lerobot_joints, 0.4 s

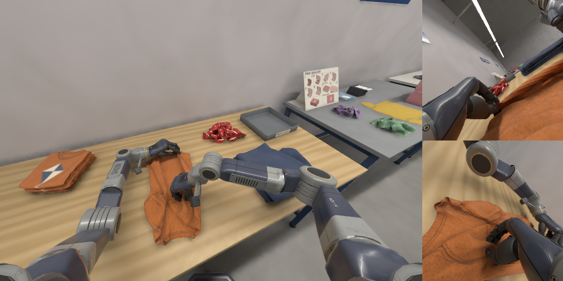R joints 14 68 -87 92 69 -57 -3, 404 112 840, 0 -1 -100, 18 98 -1, 11, tips 15 34 125, 24 60 125, 7 61 125, -10 40 66, -21 39 60. L joints 28 51 -24 32 106 -81 -98, 646 179 855, 31 -69 -65, -27 59 -76, 0, tips 14 -41 125, 23 -53 126, 7 -53 126, -10 -43 56, -22 -42 51. Torso joints 515. Base. Head 0 40. Camera 119 1 1386, 76 0 -65, 0 -100 0
{"right_j1.pos": 14.1, "right_j2.pos": 67.7, "right_j3.pos": -86.6, "right_j4.pos": 92.1, "right_j5.pos": 69.5, "right_j6.pos": -57.2, "right_j7.pos": -3.3, "right_grip.pos": 11, "right_thumb_x.pos": 15.0, "right_thumb_y.pos": 34.4, "right_thumb_z.pos": 124.8, "right_index_x.pos": 23.6, "right_index_y.pos": 59.6, "right_index_z.pos": 125.4, "right_middle_x.pos": 6.6, "right_middle_y.pos": 61.0, "right_middle_z.pos": 125.0, "right_ring_x.pos": -9.7, "right_ring_y.pos": 40.2, "right_ring_z.pos": 66.4, "right_little_x.pos": -21.2, "right_little_y.pos": 39.1, "right_little_z.pos": 59.5, "left_j1.pos": 28.1, "left_j2.pos": 50.9, "left_j3.pos": -23.8, "left_j4.pos": 32.3, "left_j5.pos": 106.5, "left_j6.pos": -80.6, "left_j7.pos": -98.4, "left_grip.pos": 0, "left_thumb_x.pos": 13.8, "left_thumb_y.pos": -40.7, "left_thumb_z.pos": 125.3, "left_index_x.pos": 23.3, "left_index_y.pos": -53.3, "left_index_z.pos": 126.2, "left_middle_x.pos": 6.5, "left_middle_y.pos": -52.9, "left_middle_z.pos": 125.8, "left_ring_x.pos": -10.0, "left_ring_y.pos": -42.6, "left_ring_z.pos": 55.8, "left_little_x.pos": -21.9, "left_little_y.pos": -42.0, "left_little_z.pos": 50.8, "t1.pos": 515.5, "forward.pos": 0.0, "left.pos": 0.0, "turn_left.pos": 0.0, "pan.pos": -0.1, "tilt.pos": 40.1}

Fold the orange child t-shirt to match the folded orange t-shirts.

{"right_j1.pos": 13.2, "right_j2.pos": 67.4, "right_j3.pos": -86.6, "right_j4.pos": 91.2, "right_j5.pos": 69.2, "right_j6.pos": -56.9, "right_j7.pos": -3.2, "right_grip.pos": 0, "right_thumb_x.pos": 15.1, "right_thumb_y.pos": 41.3, "right_thumb_z.pos": 124.3, "right_index_x.pos": 23.7, "right_index_y.pos": 51.3, "right_index_z.pos": 125.6, "right_middle_x.pos": 6.6, "right_middle_y.pos": 53.4, "right_middle_z.pos": 125.1, "right_ring_x.pos": -9.7, "right_ring_y.pos": 40.2, "right_ring_z.pos": 66.5, "right_little_x.pos": -21.2, "right_little_y.pos": 39.4, "right_little_z.pos": 60.0, "left_j1.pos": 28.0, "left_j2.pos": 51.0, "left_j3.pos": -23.8, "left_j4.pos": 32.2, "left_j5.pos": 106.5, "left_j6.pos": -80.6, "left_j7.pos": -98.5, "left_grip.pos": 0, "left_thumb_x.pos": 20.5, "left_thumb_y.pos": -84.7, "left_thumb_z.pos": 99.6, "left_index_x.pos": 18.3, "left_index_y.pos": -30.6, "left_index_z.pos": 115.1, "left_middle_x.pos": 4.0, "left_middle_y.pos": -32.0, "left_middle_z.pos": 112.3, "left_ring_x.pos": -10.2, "left_ring_y.pos": -42.7, "left_ring_z.pos": 55.7, "left_little_x.pos": -21.6, "left_little_y.pos": -42.0, "left_little_z.pos": 50.8, "t1.pos": 515.4, "forward.pos": 0.0, "left.pos": -0.2, "turn_left.pos": 0.0, "pan.pos": -0.1, "tilt.pos": 40.2}
